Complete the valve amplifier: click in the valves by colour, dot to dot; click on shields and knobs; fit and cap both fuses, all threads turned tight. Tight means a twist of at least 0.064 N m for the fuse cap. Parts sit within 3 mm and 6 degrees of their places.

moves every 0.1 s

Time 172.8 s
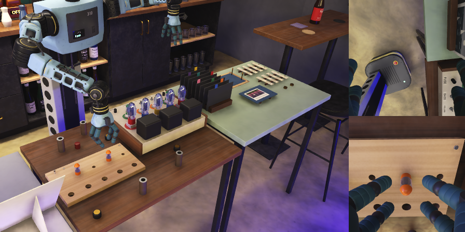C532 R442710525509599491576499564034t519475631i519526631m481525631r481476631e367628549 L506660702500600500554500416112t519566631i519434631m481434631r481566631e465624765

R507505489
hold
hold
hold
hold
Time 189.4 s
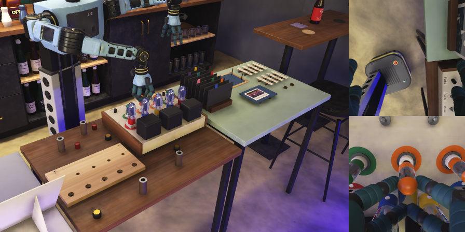C532 R476701597509599493576497564014t518485630i519516630m481506627r481495627e404623570 L506660702500600500554500416112t519566631i519434631m481434631r481566631e465624764

R500516498501500499500
R499513500
R498510500
R498511500t500516494i501472485m500484491r500516491
R498513499t500519491i501467481m500480487r500521487
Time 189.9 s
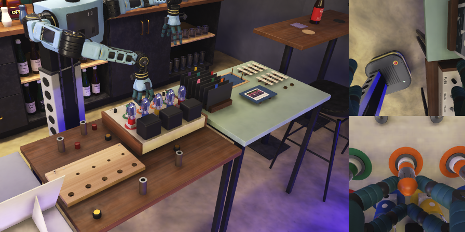C532 R476705597510599494576496564014t518486630i519516630m481506627r481495627e404626570 L505660703500600500554500416112t519566631i519434631m481434631r481566631e465624764

R499514499t500523489i501464477m500475484r500525483
Rt500526486i501460472m500472479r500528478
Rt501529483i500458469m500468475r500531474
R499510499t501532480i500455464m500466470r500534469
hold
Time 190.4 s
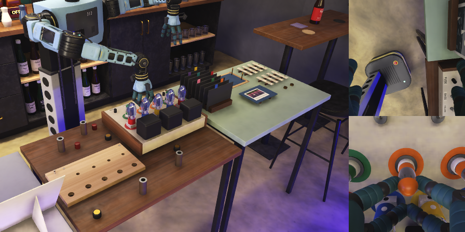C532 R476707597510599494576496564012t518486629i519515630m481505627r481495627e404628571 L505660703500600500554500416112t519566631i519434631m481434631r481566631e466624764

hold
hold
R499503500
R498497500500500500500
R498497500
R498497500
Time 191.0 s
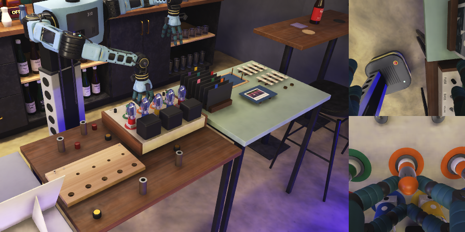C532 R476706597509599495576496565012t519487629i519516630m481505627r481496627e404627570 L506660702500600500554500416112t519566631i519434631m481434631r481566631e466624764

hold
hold
hold
hold
R499498500t500517492i500472485m500480487r500520487
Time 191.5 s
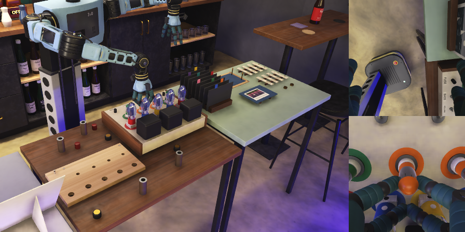C532 R476706597510599494576496565012t519487629i519516630m481505627r481496627e404627570 L506660702500600500554500416112t519566631i519434631m481434631r481566631e465624765

R499499500t500501500i500501500m500499500r500499500
Rt500498500i500502500m500502500r500498500
Rt500496500i500504500m500504500r500496500
Rt500489501i500510500m500514502r500486502
R498498500t500484501i500513500m500518503r500482503
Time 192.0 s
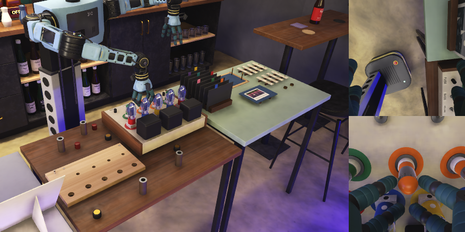C532 R476706597510599494576496564023t519481630i519521631m481510628r481490628e404627570 L506660702500600500554500416112t519566631i519434631m481434631r481566631e465624765

R498489500t500489501i500509500m500517503r500483503e500492500 Le501500499
R496478499i500504500m500512502r500488502
R487465497500503500500m500507501
R475458493500507500500
R457467488499513500500r500498500
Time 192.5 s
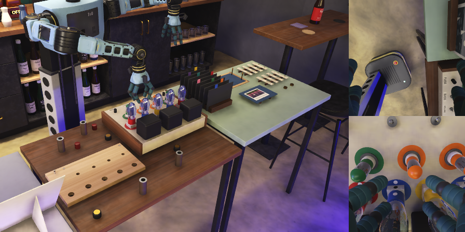C532 R473696596510599494578496562043t519470631i519530631m481528631r481472631e400621567 L506660702500600500554500416112t519566631i519434631m481434631r481566631e465624764

R442483484499518501500m500502500e459481472
R432500482499522501500e454487472
R429511481499524501500e452495474
R429519482499525502500e452501477
R430524482499525502500e453505481
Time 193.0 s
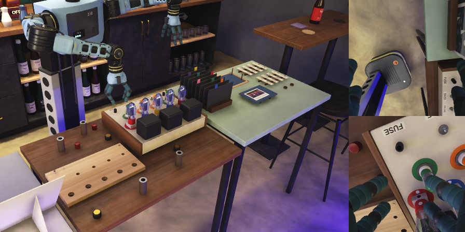C532 R444696586507599489594497533043t519470631i519530631m481529631r481471631e381616554 L506660702500600500554500416112t519566631i519434631m481434631r481566631e465624765

R430528482499525502500
R431529482499525502500
R432530483500524502500
R435530484500522502500
R444525486500516502500e451521497
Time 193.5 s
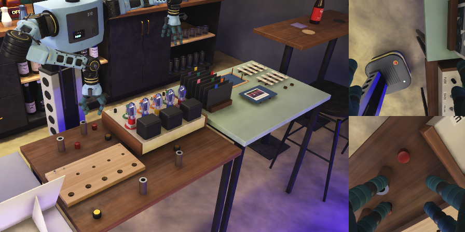C532 R417708577501599487600499499043t519470631i519530631m481530631r481471631e359621548 L506660702500600500554500416112t519566631i519434631m481434631r481566631e465624764

R456519489499511502500e459521499
R473512494
R486506497
hold
R499500500500500500500
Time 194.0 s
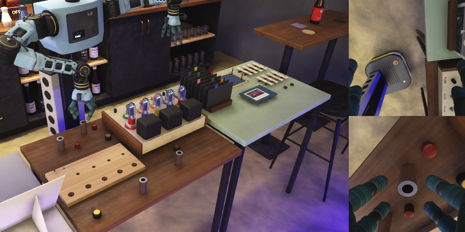C532 R408712575499599486600500492043t519470631i519530631m481530631r481471631e348626547 L506660702500600500554500416112t519566631i519434631m481434631r481566631e465624764

hold
hold
R498502493
R498505486
R497512481
R497518482
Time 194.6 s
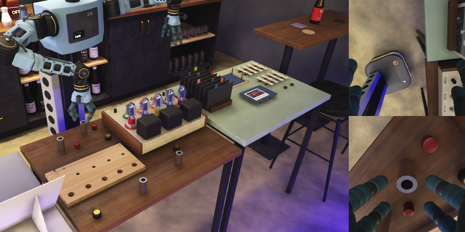C532 R408714571499599486600500492043t519470631i519530631m481530631r481471631e346627548 L506660702500600500554500416112t519566631i519434631m481434631r481566631e465624764

R497520487e499511501
R498518493e499510500
R499512497e500508500
R499506500
hold
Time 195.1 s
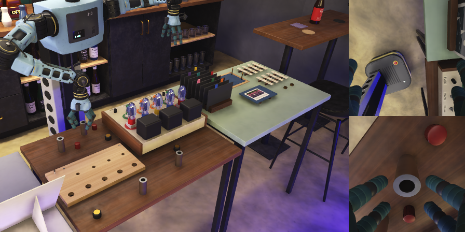C532 R407721568499599486600500492043t519470631i519530631m481530631r481471631e346630548 L506660702500600500554500416112t519566631i519434631m481434631r481566631e465624764

hold
hold
hold
hold
R500499501
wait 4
R499501500t500511500i500489500m500489500r500512500
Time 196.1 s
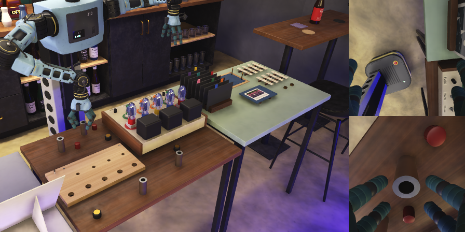C532 R407721568499599486600500492043t519470631i519530631m481530631r481471631e346630548 L506660702500600500554500416112t519566631i519434631m481434631r481566631e465624764

hold
R499501500t500511500i500488500m500489500r500512500
R499501500t500510500i500489500m500489500r500507500
Rt500509497i500485495m500487496r500513495
R499498500t500519491i500470484m500474486r500527485
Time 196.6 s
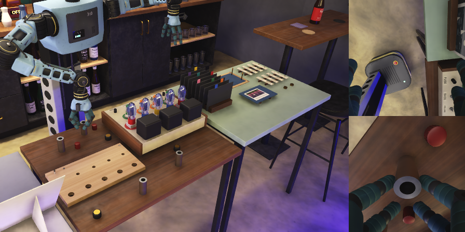C532 R407721568499599486600500492024t519481632i519521632m481514630r481486630e346630548 L506660702500600500554500416112t519566631i519434631m481434631r481566631e465624764

R500487500500499500500t500527485i500459473m500467477r500534476
R502471501500498500500i500460474m500475482r500525482
R507452504500494500500t499529485i500458473m500474482r500526482
R513438507500489500500
R525432512500484500500
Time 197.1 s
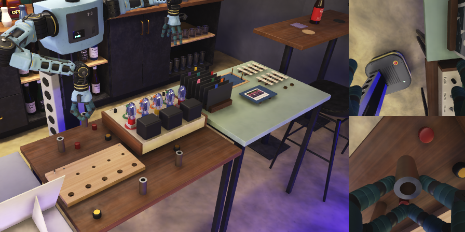C532 R410707569500599486600500498021t518482630i519520631m481505626r481496626e344627548 L506660702500600500554500416112t519566631i519434631m481434631r481566631e465624764

R536433517500480500500e528474498
R548441522500478500500e547473499
R557450526500477500500e558473502
R565462529500477500500e567478507
R569471532500477500500e571483513
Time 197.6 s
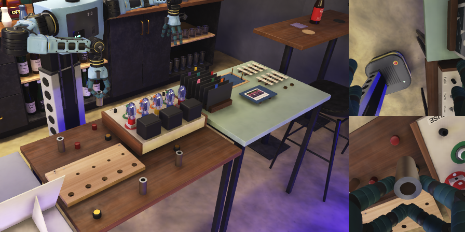C532 R427685577504599486597500526021t518482630i519520631m481506626r481496626e362616549 L506660702500600500554500416112t519566631i519434631m481434631r481566631e465624764

R571481533500477500500e571489519
R572488534500477499500e570496525
R573496534500478499500e568501531
R572500532500480499500e563506535
R562505528500485499500e553508535
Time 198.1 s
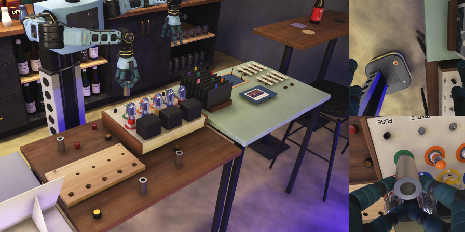C532 R458679592507599488583501555021t518482630i519520631m481506626r481496626e392614561 L506660702500600500554500416112t519566631i519434631m481434631r481566631e465624764

R549506522501490498500e540508530
R529505514e525507520
R513502506500498498500
hold
Rt501528486i499458472
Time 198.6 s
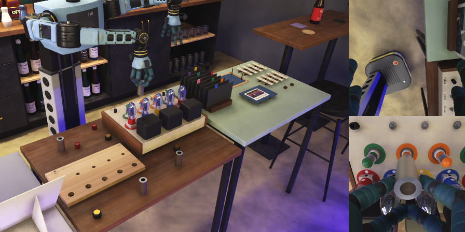C532 R474680600509599490576500565021t518482630i519520631m481506626r481496626e402616569 L506660702500600500554500416112t519566631i519434631m481434631r481566631e465624764

hold
Ri499458472
R500504497501500499500i499458472
R503509491503500498500i499458472
R504516489503500498500i499458472
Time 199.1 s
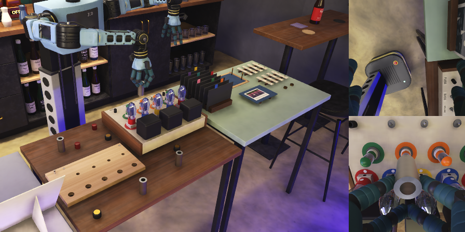C532 R474682599510599491576499565021t519482630i519520631m481506626r481496626e401617569 L506660703500600500554500416112t519566631i519434631m481434631r481566631e465624764

R503522492i499458472
R501526496501500499500
R500529499
R499529500
R498530500
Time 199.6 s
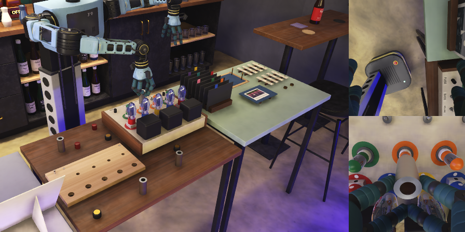C532 R476693597511599493576497565021t519482630i519520631m481506626r481496626e402623568 L506660702500600500554500416112t519566631i519434631m481434631r481566631e465624764

R498527500e504512503
R498522500e503508503
R498516500
R499512500
R499508500
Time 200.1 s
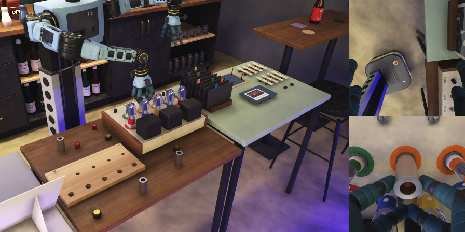C532 R476702597511599493576497565021t519482630i519520631m481506626r481496626e403627569 L506660702500600500554500416112t519566631i519434631m481434631r481566631e465624765

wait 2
R499502499
R499502499
hold
Rt500521491i499466481m500480487r500520487
R499502500t500508498i500487496m500493497r500507497
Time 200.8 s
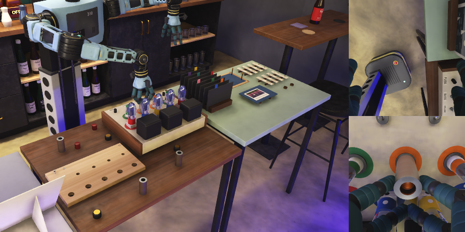C532 R476703597511599493576496565021t519482630i519520631m481506626r481496626e403628569 L506660703500600500554500416112t519566631i519434631m481434631r481566631e465624764

R499503500t500499500i500501500m500501500r500499500
Rt500497500i500503500m500503500r500497500
Rt500495500i500505500m500504500r500495500
R499494500500500500500t500492500i500507499m500513502r500486502
R499485500501500501500i500505500m500515504r500484504
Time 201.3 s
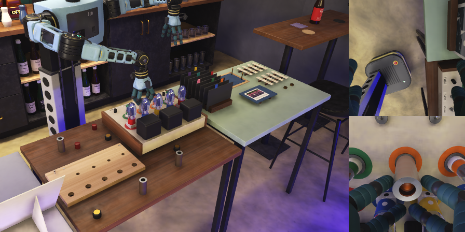C532 R476704597511599493576497565033t519476630i519525631m481511627r481489627e403628570 L506660702500600500554500416112t519566631i519434631m481434631r481566631e465624764

R499478500502500504500t499497501i500502500m500514504r500486504
R499477499502500506500r500490502
R500483500i500499500m500505501r500494501
R500491500t500501500
Rm500502500
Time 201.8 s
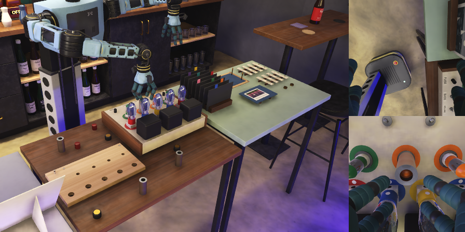C532 R476696597505600495576500565038t518473631i519527631m481525631r481474630e404625571 L506660702500600500554500416112t519566631i519434631m481434631r481566631e465624765

hold
hold
hold
hold
R498500499
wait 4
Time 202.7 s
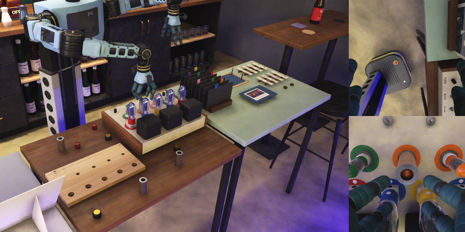C532 R476696597505600495576500565037t519473631i519527631m481526631r481474631e404625571 L506660702500600500554500416112t519566631i519434631m481434631r481566631e465624765

R498500500t500510500i500489500m500490500r500510501
Rt500507498i500489497m500489497r500510498
R498501501t500504500i500496500m500496500r500503500
R498501501t500504500i500496500m500496500r500504500
R498502500t500510497i500486495m500486495r500515495
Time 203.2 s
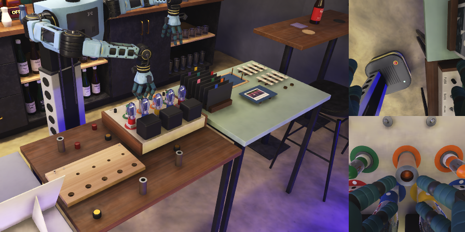C532 R476697597505600495576500565020t519482631i519518630m481518630r481482631e404626571 L506660702500600500554500416112t519566631i519434631m481434631r481566631e465624765

Rt500503501i500497501m500497501r500503501
R498502500t500508498i500488496m500488496r500512496
Rt500497501i500504502m500504502r500496502
R499502500t500497501i500505502m500505502r500495502
R499502500
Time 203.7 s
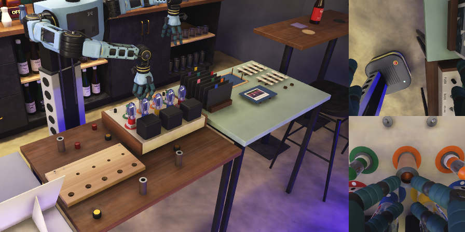C532 R476698597505600495576500565012t519485631i519513630m481514630r481486630e404626571 L506660702500600500554500416112t519566631i519434631m481434631r481566631e465624765

R499504500t500498501
R499506500
R499509499i500504501
R499511498500500501500i500504502
R498513498i500505503
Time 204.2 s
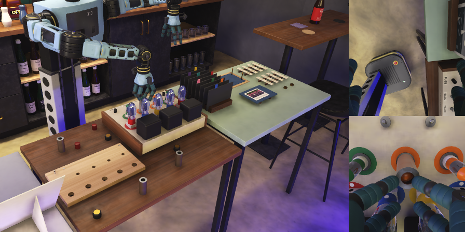C532 R476698598505600496576499565013t519484631i519513629m481516631r481484631e404627571 L505660703500600500554500416112t519566631i519434631m481434631r481566631e465624764

R498514498i500506504
hold
Ri500507505
Rt500501500i500509505
Ri500510506
Rt500502500i500511507
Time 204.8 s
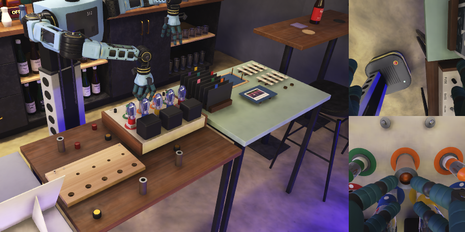C532 R476699598505600497576498565013t518482631i519512628m481516631r481484631e404628571 L505660703500600500554500416112t519566631i519434631m481434631r481566631e466624764

Ri500512507
R498507498t500501499i500516507m500502500r500498500
R498496498i500517507
R498491498t500500499i500518506e500491500 Le500501500
Rt500499500i500518505
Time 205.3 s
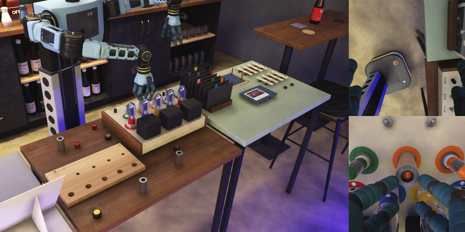C532 R476697597504600496576500565025t518483630i519524635m481518631r481482631e404627571 L506660702500600500554500416112t519566631i519434631m481434631r481566631e466624764

R498493500i500502500
Ri500493497
Ri500490496
hold
R498499499t500494500i500502498m500506500r500494500
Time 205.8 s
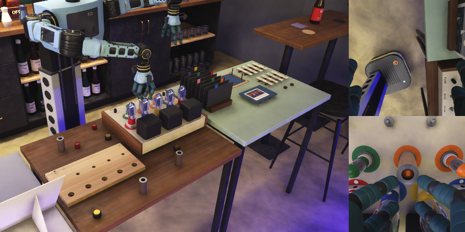C532 R476696597504600495576500565020t518482631i519519631m481518631r481482631e404625571 L506660702500600500554500416112t519566631i519434631m481434631r481566631e465624764

R491492500500502499500t500488500i500510499m500512500r500489500
R480484499499505499500
R461484490498513498500i500507500m500507500r500493500
R444490479496522498500
R434500468494532497500e451487467
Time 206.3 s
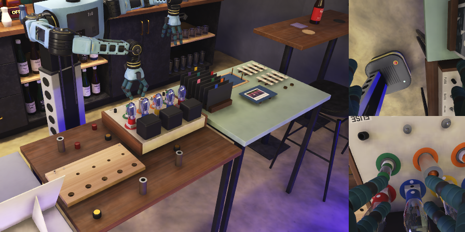C532 R463691592506599491586500551042t519471631i519529631m481529631r481471631e396621563 L506660703500600500554500416112t519566631i519434631m481434631r481566631e465624765

R430508462492540497500
R431514459491544498500
R432518459491545500500
R433520458490546501500
R433522456490546503500e459508488
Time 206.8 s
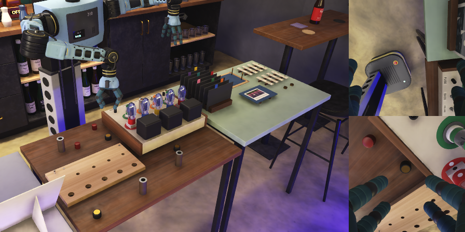C532 R435698573498597476599499490042t519471631i519529631m481529631r481471631e375620551 L506660702500600500554500416112t519566631i519434631m481434631r481566631e465624765

R434524455490546504500e462509491
R435525455491546505500e463508493
R436526455491544506500
R438525456492540506500
R445522462494531505500
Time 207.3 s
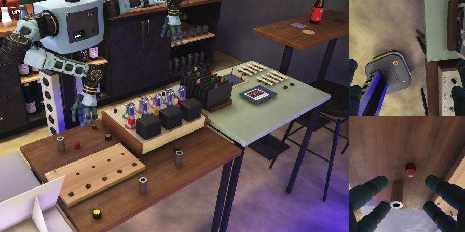C532 R409708553475593473574500433042t519471631i519529631m481529631r481471631e358624547 L506660702500600500554500416112t519566631i519434631m481434631r481566631e465624765

R455517470496520504500
R471510481498511503500
R485505491
hold
hold
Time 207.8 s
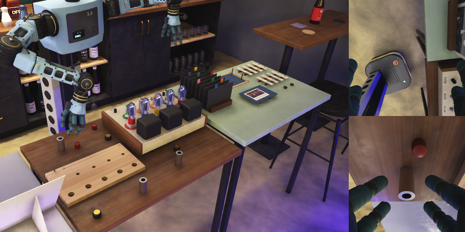C532 R400712547469591474565500424042t519471631i519529631m481529631r481471631e350626547 L506660702500600500554500416112t519566631i519434631m481434631r481566631e465624764

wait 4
R500499501
hold
hold
hold
R490501493
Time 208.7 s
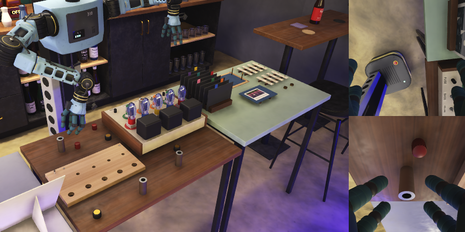C532 R400711547469591474565500424042t519471631i519529631m481529631r481471631e351626547 L506660702500600500554500416112t519566631i519434631m481434631r481566631e465624764

R480503486
R470508479
R466514476
R472519480
R482521487499499500500
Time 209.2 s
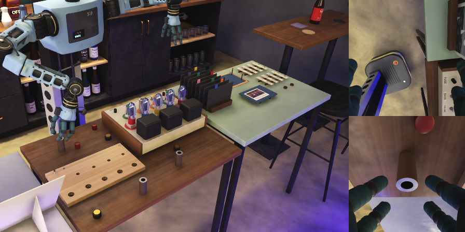C532 R390716539469592474564501424042t519471631i519529631m481529631r481471631e341628548 L505660702500600500554500416112t519566631i519434631m481434631r481566631e465624764

R491516493
hold
hold
hold
hold
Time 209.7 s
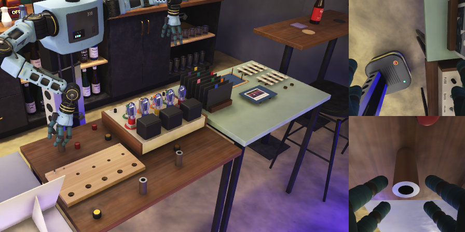C532 R388720537469591473565500424042t519471631i519529631m481529631r481471631e340629548 L506660702500600500554500416112t519566631i519434631m481434631r481566631e465624764

R499500501t500511500i500488500m500488500r500512500
R499501501
Rt500511500i500488500m500488500r500513500
R499501500t500504500i500497499m500497499r500503499
Rt500510496i500483493m500485493r500515493
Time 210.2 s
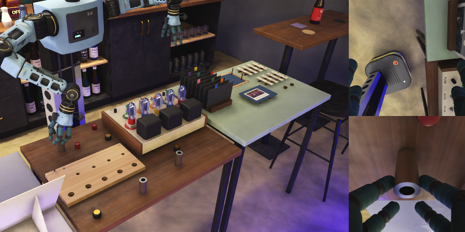C532 R388720537469591473565500424025t518480631i519521632m481518631r481483631e340629548 L506660702500600500554500416112t519566631i519434631m481434631r481566631e465624764

R499499500t500520490i500468483m500472484r500528484
R501490502500499499500t500527486i500459474m500465477r500536476
R505479506500497499500t500526487i500460475m500475483r500525483
R514468515500491500500t500527487i500458474m500475484r500525483
R525460524500484500500
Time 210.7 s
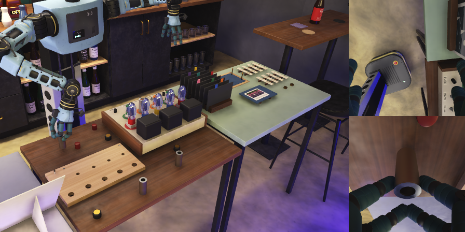C532 R390714539471592472568499427021t518482630i519520631m481505625r481495625e339628549 L506660702500600500554500416112t519566631i519434631m481434631r481566631e465624764

R536458533500475500500
R542459539500468500500
R546462542500463500500
R547465544500461500500e535484496
R548468545500460500500
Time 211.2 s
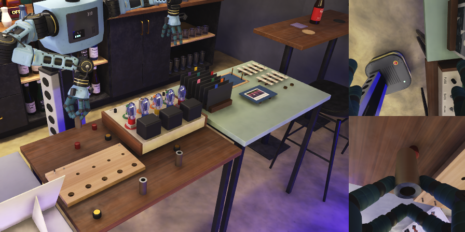C532 R407698555486592462593499464021t518482630i519520631m481505626r481495626e348623547 L506660702500600500554500416112t519566631i519434631m481434631r481566631e465624764

R548470545500459500500
R549472546500459500500
R550474546500459500500
R551476546500459500500e544483508
R551478547500460500500e544484511
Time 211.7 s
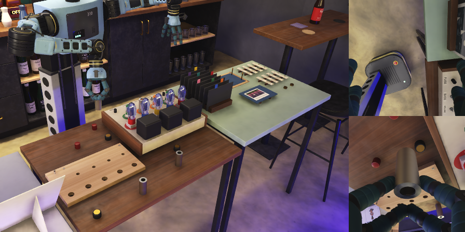C532 R426687573507591460599500517021t518482630i519520631m481505626r481495626e366617549 L506660702500600500554500416112t519566631i519434631m481434631r481566631e465624764

R551480546500462499500e542486513
R550483545501466499500e541489515
R544488539501474499500
R535493531501484499500
R521497520500492499500
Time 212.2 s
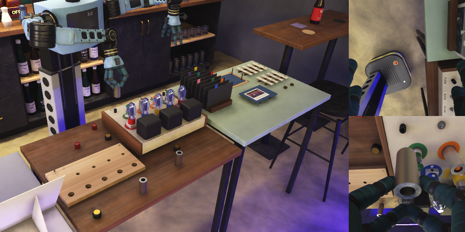C532 R447680592525591467579500561021t518482630i519520631m481505626r481495626e383612556 L506660702500600500554500416112t519566631i519434631m481434631r481566631e465624764

hold
hold
hold
hold
hold
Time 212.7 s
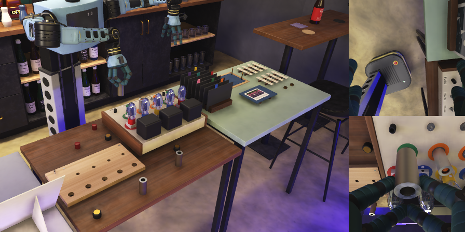C532 R450679596527591468576500565021t518482630i519520631m481505626r481495626e386612558 L506660702500600500554500416112t519566631i519434631m481434631r481566631e465624764

R506500491501500500500
R513501482
R519504473502500499500
R521508470502500499500
R517515475
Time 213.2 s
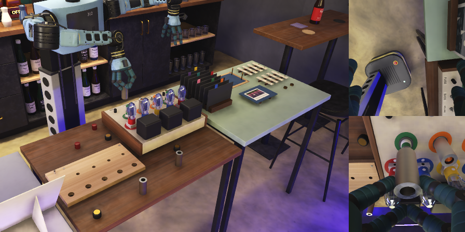C532 R457681589527592470576499565021t518482630i519520631m481505626r481495626e385614557 L506660702500600500554500416112t519566631i519434631m481434631r481566631e465624764

R510521484501500499500
R504526492
R501530497e505511501
R499531499
R499532500
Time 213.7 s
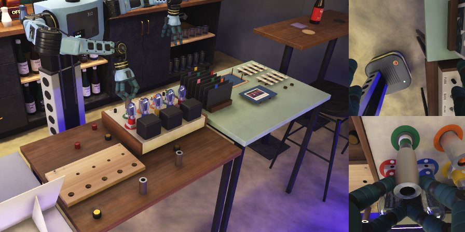C532 R460692585527592471576498564021t518482630i519520631m481505626r481495626e386619557 L506660702500600500554500416112t519566631i519434631m481434631r481566631e465624765

R498527501
R498521501
R498515500
R498512500
hold
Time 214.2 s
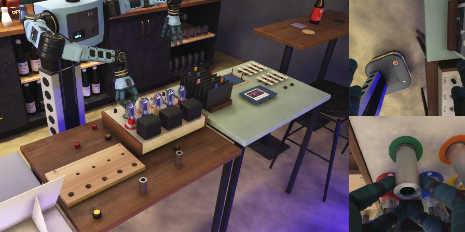C532 R460701585527592471576497564021t518482630i519520631m481505626r481495626e388624557 L506660702500600500554500416112t519566631i519434631m481434631r481566631e465624764

R499503500
hold
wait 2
R499502500t500514495i500476490m500487492r500514492
Rt501500500i500501500m500501500r500501500
R499502500t500498500i500502500m500502500r500498500
